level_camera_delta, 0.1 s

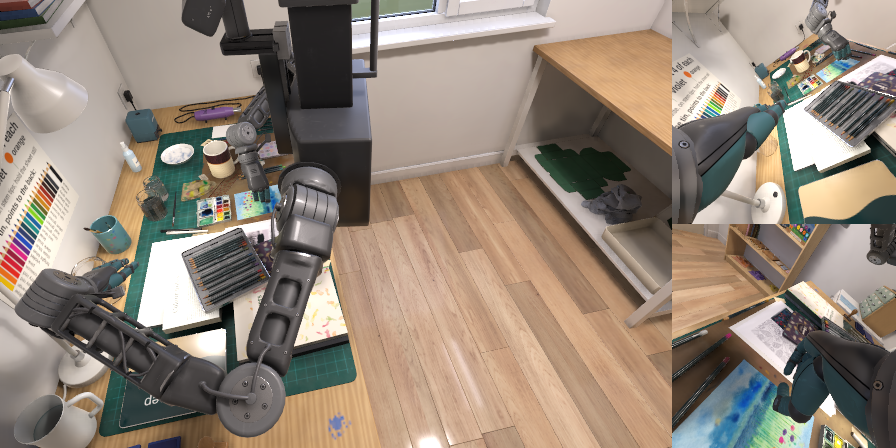R -281 868 903, -3 100 5, 38 6 -92, 5, tips 17 32 106, 18 62 108, 6 43 74, -10 41 66. L -490 687 405, 1 100 0, 34 0 -94, 30, tips 56 -104 74, 27 -143 97, 4 -154 102, -18 -145 98. Base. Camera 1678, -3 75 67, 100 5 0

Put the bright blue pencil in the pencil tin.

R501502558502503501501t500500500i500499500m500500500r500500500 L500500500500500500501t500500500i500500500m500500499r500500500 B500500500
